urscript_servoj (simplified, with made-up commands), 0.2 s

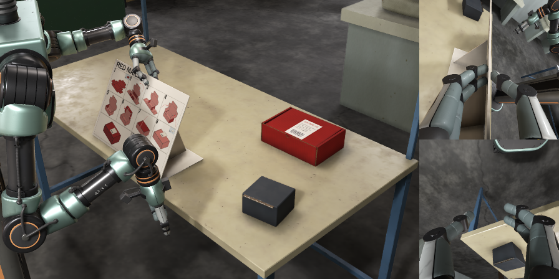R joints -17 12 134 11 -107 -81, 341 -261 117, 17 0 -99, 0 100 0, 50, tips 0 -34 146, 12 33 147, -12 33 147. L joints 7 54 92 109 -93 44, 441 319 250, 0 -82 -57, -81 -34 49, 1, tips 0 9 145, 12 -9 147, -12 -9 147. Torso joints 773. Base. Camera 137 -1351 1048, 25 81 -52, 95 -31 -3
right: servoj([-0.2980, 0.2097, 2.3474, 0.1975, -1.8629, -1.4177])
right: rq_move(155)
right: set_thumb([0.000, -0.034, 0.146])
right: set_index([0.012, 0.033, 0.147])
right: set_middle([-0.012, 0.033, 0.147])
left: servoj([0.1236, 0.9342, 1.6028, 1.9081, -1.6267, 0.7657])
left: rq_move(252)
left: set_thumb([0.000, 0.009, 0.145])
left: set_index([0.012, -0.009, 0.147])
left: set_middle([-0.012, -0.009, 0.147])
set_torso([0.773])
set_base([0.000, 0.000, 0.0000])

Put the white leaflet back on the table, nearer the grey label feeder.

right: servoj([-0.2986, 0.2108, 2.3478, 0.1985, -1.8617, -1.4168])
right: rq_move(154)
right: set_thumb([0.000, -0.034, 0.145])
right: set_middle([-0.012, 0.033, 0.146])
left: servoj([0.1499, 0.9337, 1.5929, 1.9085, -1.6452, 0.7781])
left: rq_move(240)
left: set_thumb([0.000, 0.013, 0.145])
left: set_index([0.012, -0.012, 0.147])
left: set_middle([-0.012, -0.012, 0.147])
set_base([0.000, 0.000, -0.0001])
